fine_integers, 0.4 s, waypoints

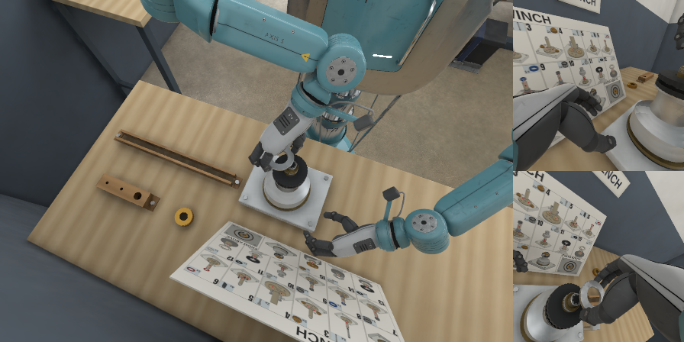R 427 -79 225, 0 0 -100, 79 -61 0, 53, tips 15 9 124, 22 77 125, 4 78 125. L 500 59 82, -26 -66 -71, -92 39 -3, 54, tips 15 -12 124, 21 -81 125, 5 -81 126. Base. Camera 643 -20 725, -32 -17 -93, -39 92 -4
42735,-7934,22543,-28180,-13844,-19,5337,1539,920,12440,2163,7706,12546,413,7808,12473,50017,5851,8225,13305,-20417,5892,5437,1539,-1208,12419,2121,-8145,12518,451,-8144,12575,0,0,0

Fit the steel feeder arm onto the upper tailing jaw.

42616,-5048,21088,-28139,-13864,-48,3838,1607,2173,12350,2107,6671,12408,426,7404,12381,50006,5831,8228,13305,-20414,5892,5487,1568,-1208,12389,2118,-8165,12519,454,-8068,12562,21,-12,-1
